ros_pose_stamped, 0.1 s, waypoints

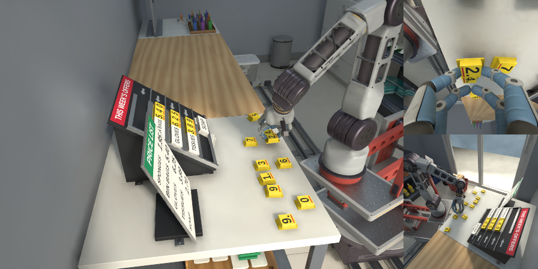R 601 -110 46, -17 -44 -88, 92 -39 1, 32, tips 18 -22 146, 18 26 147, -18 8 142, -18 -8 142. Base. Camera 1222 575 629, -38 -75 -55, -88 47 -4
pose: {position: {x: 0.6015, y: -0.1100, z: 0.0459}, orientation: {x: 0.809, y: 0.537, z: -0.197, w: 0.139}}
gripper: {position: 0.0322}
thumb: {thumb_x: 0.0180, thumb_y: -0.0221, thumb_z: 0.1465}
index: {index_x: 0.0184, index_y: 0.0261, index_z: 0.1474}
middle: {middle_x: -0.0184, middle_y: 0.0083, middle_z: 0.1418}
ring: {ring_x: -0.0184, ring_y: -0.0076, ring_z: 0.1416}
base: {forward: 0.0000, left: 0.0000, turn_left: 0.000}

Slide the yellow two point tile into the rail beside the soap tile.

pose: {position: {x: 0.6416, y: -0.1753, z: 0.0789}, orientation: {x: 0.816, y: 0.517, z: -0.156, w: 0.207}}
gripper: {position: 0.0176}
thumb: {thumb_x: 0.0181, thumb_y: -0.0105, thumb_z: 0.1430}
index: {index_x: 0.0184, index_y: 0.0053, index_z: 0.1408}
middle: {middle_x: -0.0184, middle_y: 0.0073, middle_z: 0.1414}
ring: {ring_x: -0.0184, ring_y: -0.0075, ring_z: 0.1417}
base: {forward: 0.0001, left: 0.0003, turn_left: 0.001}
